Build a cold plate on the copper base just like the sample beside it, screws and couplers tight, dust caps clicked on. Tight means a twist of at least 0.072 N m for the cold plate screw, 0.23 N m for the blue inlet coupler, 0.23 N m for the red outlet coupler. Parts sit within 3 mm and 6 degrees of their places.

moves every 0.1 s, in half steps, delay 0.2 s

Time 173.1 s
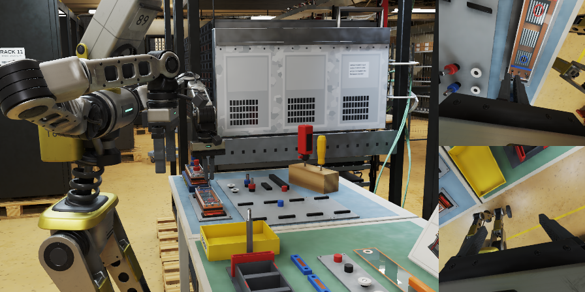C510 R471551482500600500494500400110e419506433 L491591603502600499402502482008e472513670

L500514500
L500514500
L500514500
L500516500
L500516500
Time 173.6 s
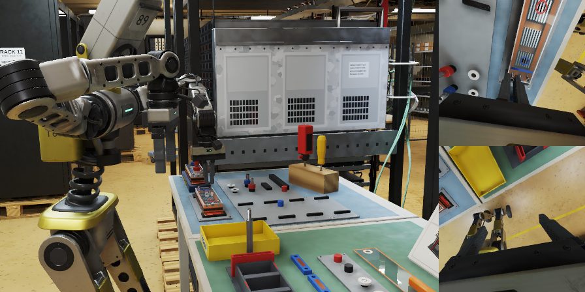C510 R471551482500600500494500400110e419506433 L491594603502600499402502482008e473515670

L500510500
L500504500
hold
hold
L500500500500500500514
L500500500500500500510
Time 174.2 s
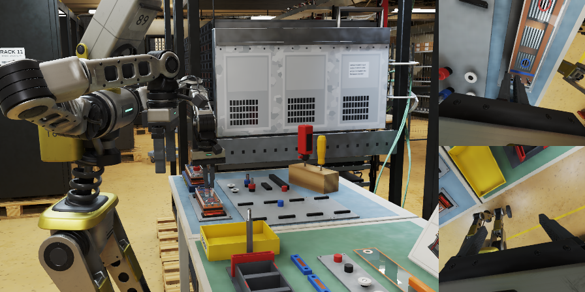C510 R471551482500600500494500400110e419506433 L491597603502600499402502481008e474516669

hold
hold
L500494500
L500480500
L505460511500498500500
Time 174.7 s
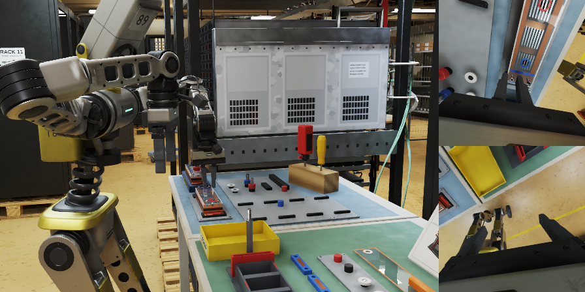C510 R471551482500600500494500400110e419506433 L491597603502600499402502481018e474516669

L509442531500494500500
L516434558500488500540
L526434585500482500540e420494552
L531448602500478500539
L532470608501478502500
